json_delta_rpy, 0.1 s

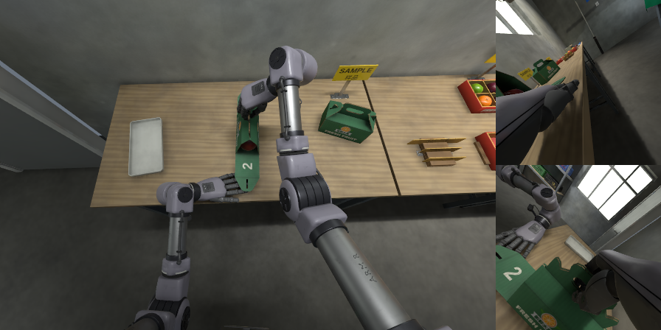R 613 12 178, 9 10 -99, -19 98 8, 0, tips 13 43 122, 21 57 124, 5 55 123, -11 54 121, -30 54 109. L 378 106 -29, 7 -20 -98, -33 92 -21, 29, tips 55 -104 74, 30 -144 97, 5 -153 102, -20 -145 98, -44 -122 86. Base. Head 3 69. Camera 216 3 744, 36 2 -93, 5 -100 0

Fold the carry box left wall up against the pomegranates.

{"right": {"position": {"x": 0.0, "y": 0.5, "z": -6.8}}, "left": {"position": {"x": 0.2, "y": -0.6, "z": -0.4}}}
